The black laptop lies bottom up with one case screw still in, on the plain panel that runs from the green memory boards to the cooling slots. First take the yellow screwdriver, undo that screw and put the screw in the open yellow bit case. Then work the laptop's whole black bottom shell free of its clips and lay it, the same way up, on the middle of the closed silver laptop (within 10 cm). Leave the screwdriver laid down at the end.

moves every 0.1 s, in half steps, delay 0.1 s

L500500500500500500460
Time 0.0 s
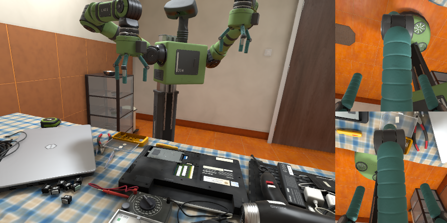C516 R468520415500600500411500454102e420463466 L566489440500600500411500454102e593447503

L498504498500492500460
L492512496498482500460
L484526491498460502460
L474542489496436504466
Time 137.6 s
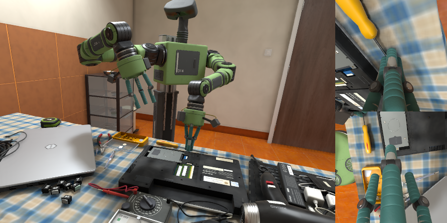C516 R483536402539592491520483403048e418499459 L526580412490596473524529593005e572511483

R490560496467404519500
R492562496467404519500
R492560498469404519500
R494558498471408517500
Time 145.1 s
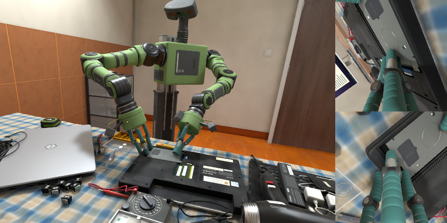C516 R486576398541591490588458479032e420509457 L513573393458563435516576563002e575520485

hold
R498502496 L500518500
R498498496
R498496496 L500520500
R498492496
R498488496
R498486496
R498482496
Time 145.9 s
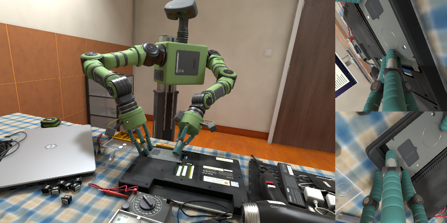C516 R486576398540591490588458479032e420509457 L513573393458563435516576563002e575520485

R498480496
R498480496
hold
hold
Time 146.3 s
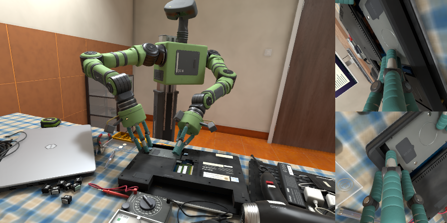C516 R485573398540591490589459479032e420509457 L513573393458563435516576563002e575520485

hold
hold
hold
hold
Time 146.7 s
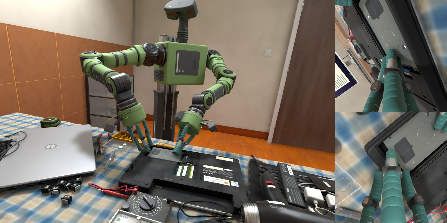C516 R485573398541591490588458480033e420508458 L513573393458563435516576563002e575520485

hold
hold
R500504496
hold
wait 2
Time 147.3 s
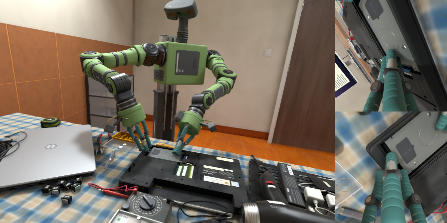C516 R485573399540591490589459479019e420508458 L513573393458563435516576563002e575520485

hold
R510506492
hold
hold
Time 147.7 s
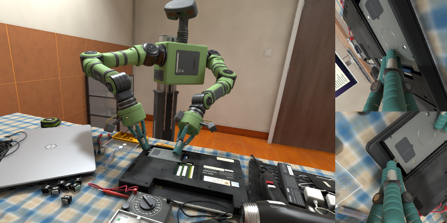C516 R485573398541591490588458479002e420508458 L513573393458563434516576563002e575520485

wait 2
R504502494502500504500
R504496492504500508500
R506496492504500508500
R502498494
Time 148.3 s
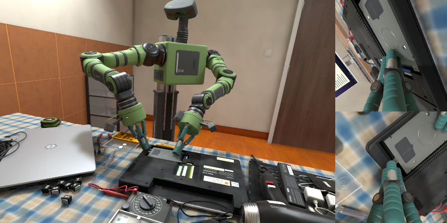C516 R486572398539592491589460479002e421509457 L513573393459563434516576563002e575520485

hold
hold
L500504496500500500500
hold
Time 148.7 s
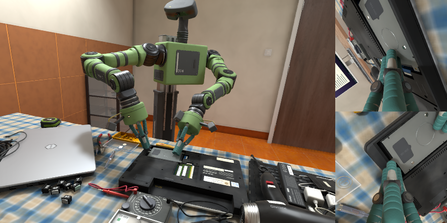C516 R486572398537592491590462479002e421509456 L513573393458563435516576563002e575520485

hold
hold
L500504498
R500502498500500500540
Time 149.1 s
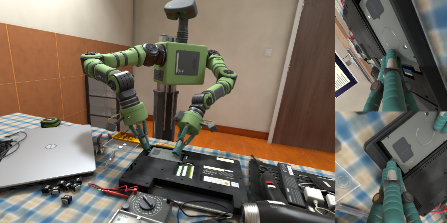C516 R486572398537592491590462479002e421509456 L513573392458563434516576563002e575520485

R500500500502500504540
R502498500504500510538
R502498502503500516500
R502502500503500516500
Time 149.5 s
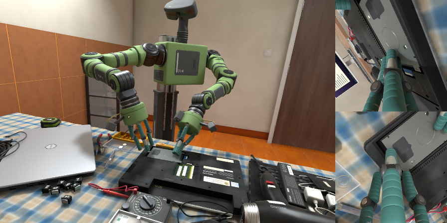C516 R486572398536593492591463479045e422509456 L513573392458563434516576563002e575520485

R500512500
R502520500502500506500
R500524500
R500522500
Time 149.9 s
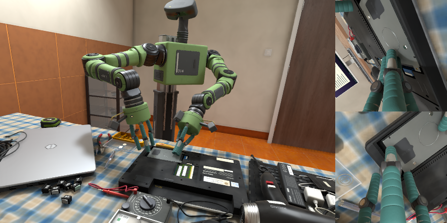C516 R486573398529595493593470478044e424510454 L513573392458563434516576563002e575520485

R500516498
R502512498
R502508498
hold
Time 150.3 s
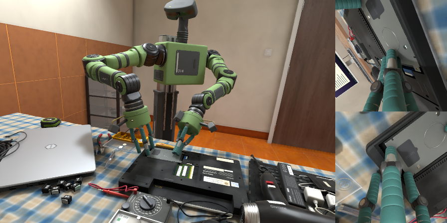C516 R486575398529596493593470478044e424511454 L513573392458563434516576563002e575520485

hold
R498506500498500492500 L500506500
R498506502497500482500 L500508500
R496508502495502480500 L500510500
